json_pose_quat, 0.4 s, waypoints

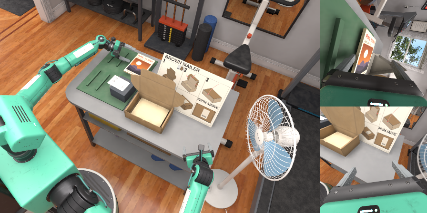R 617 -406 155, 66 51 -55, 72 -64 26, 110. L 862 325 85, 52 -78 -35, 20 -29 94, 109. Base. Camera 107 -532 1192, 45 33 -83, 68 -73 7
{"right": {"position": [0.617, -0.406, 0.155], "rotation": [0.079, -0.777, -0.416, -0.466], "gripper": 0.110}, "left": {"position": [0.862, 0.325, 0.085], "rotation": [0.545, 0.785, 0.242, 0.166], "gripper": 0.109}, "base": [0.000, 0.000, 0.000]}

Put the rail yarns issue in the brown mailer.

{"right": {"position": [0.616, -0.406, 0.155]}, "left": {"position": [0.865, 0.309, 0.074], "rotation": [0.551, 0.781, 0.239, 0.169]}}
